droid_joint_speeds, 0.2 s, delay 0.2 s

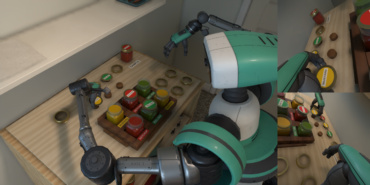R joints 85 94 -52 115 113 -70 -23, 464 -333 187, 0 0 -100, 70 71 0, 89, tips 15 -6 125, 24 99 126, 6 99 126, -10 40 66, -22 39 59. L joints 89 39 -70 79 92 -60 -26, 647 99 64, 3 -4 -100, -50 87 -5, 61, tips 15 -9 124, 24 -86 126, 6 -84 126, -10 -41 64, -21 -39 58. Torso joints 135. Base. Camera 76 574 812, 41 -60 -69, -81 -59 4

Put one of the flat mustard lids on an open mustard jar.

[0.00, -0.01, 0.00, -0.01, 0.00, 0.00, 0.00, 0.07, 0.000, 0.000, 0.000, 0.000, 0.000, 0.000, 0.000, 0.000, 0.000, 0.000, 0.000, 0.000, 0.000, 0.000, 0.000, 0.12, 0.43, 0.12, 0.73, 0.06, -0.18, 0.42, 0.40, 0.000, 0.000, 0.000, 0.000, 0.005, 0.000, 0.000, 0.000, 0.000, 0.000, 0.000, 0.000, 0.000, 0.000, 0.000, 0.000, 0.000, 0.000, 0.00]
